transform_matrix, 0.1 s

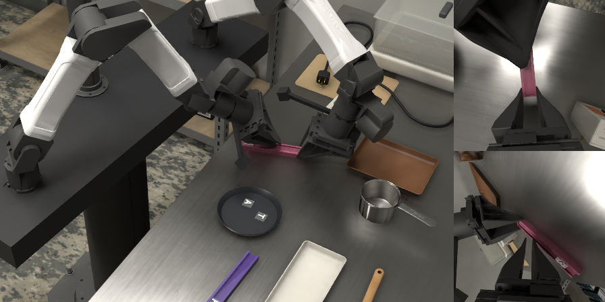R 382 121 33, 41 67 -62, -65 -26 -71, 12. L 433 152 13, -23 -11 -97, -40 91 0, 25. Camera 964 -940 1150, -40 60 -69, 82 58 3
right matrix: 0.643 -0.650 0.405 0.382 -0.691 -0.265 0.673 0.121 -0.330 -0.713 -0.619 0.033; gripper: 0.012
left matrix: -0.885 -0.405 -0.230 0.433 -0.390 0.915 -0.106 0.152 0.253 -0.004 -0.967 0.013; gripper: 0.025

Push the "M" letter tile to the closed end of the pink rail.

right matrix: 0.651 -0.649 0.395 0.345 -0.681 -0.270 0.680 0.108 -0.335 -0.712 -0.618 0.040
left matrix: -0.885 -0.405 -0.230 0.433 -0.390 0.914 -0.106 0.153 0.253 -0.005 -0.967 0.013; gripper: 0.021
